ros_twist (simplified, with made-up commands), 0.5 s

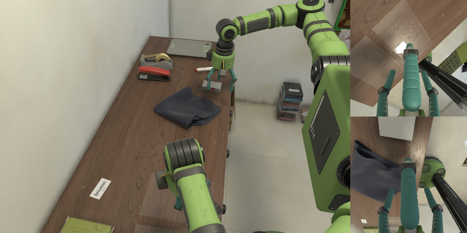R 371 -441 92, 0 1 -100, -81 -59 -1, 87. L 421 105 132, 0 -34 -94, -21 -92 33, 75. Camera 371 559 769, 13 -75 -65, -98 -18 1

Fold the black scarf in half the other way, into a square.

right_twist: {linear: {x: -0.035, y: 0.074, z: -0.086}, angular: {x: 0.04, y: 0.10, z: 0.49}}
right_gripper: {position: 0.087}
left_twist: {linear: {x: 0.000, y: 0.000, z: 0.000}, angular: {x: 0.00, y: 0.00, z: 0.00}}
left_gripper: {position: 0.075}
